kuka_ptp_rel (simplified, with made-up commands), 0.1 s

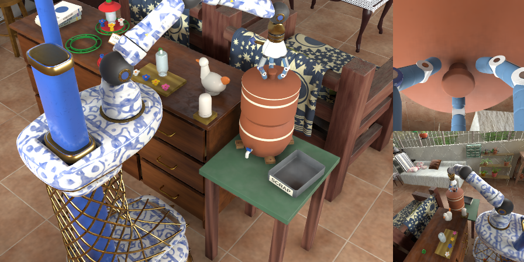R joints 9 52 -35 68 29 68 -25, 575 -269 365, 0 0 -100, 95 -32 0, 48, tips 0 -32 147, 28 16 147, -28 16 147. Torso joints 583. Base. Camera -713 -1103 1412, 54 52 -66, 68 -73 -1

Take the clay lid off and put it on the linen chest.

GRIP(41.2)
SET_thumb({thumb_x 0.0, thumb_y 4.4, thumb_z 0.4})
SET_index({index_x -4.3, index_y -3.3, index_z -0.1})
SET_middle({middle_x 4.3, middle_y -3.3, middle_z -0.1})
